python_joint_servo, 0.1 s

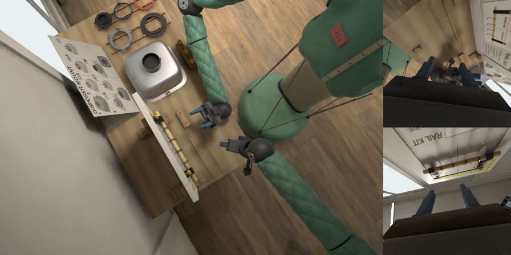R joints 48 37 -100 107 -90 -98 110, 653 -89 211, 71 0 71, 0 100 0, 60. L joints 90 47 -112 130 59 -53 -41, 595 75 208, 24 -33 -91, 68 -62 40, 60. Torso joints 783. Base. Camera 768 76 1261, -7 -14 -99, -86 52 -1
right.servo_j([0.840, 0.648, -1.740, 1.868, -1.578, -1.716, 1.921])
right.gripper.move(0.060)
left.servo_j([1.566, 0.820, -1.960, 2.275, 1.029, -0.930, -0.708])
left.gripper.move(0.060)
torso.move(0.783)
base.move(0.000, 0.000, 0.000)

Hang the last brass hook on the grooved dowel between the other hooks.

finish()
